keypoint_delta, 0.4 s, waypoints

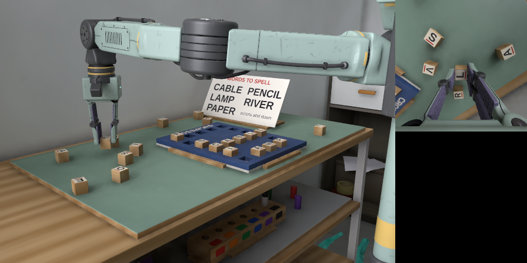R -231 273 960, 0 100 0, -100 0 -4, 25. Base. Camera 335, 0 27 96, 100 1 0

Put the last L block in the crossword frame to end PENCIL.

R565468482488499515513499485 B500500500
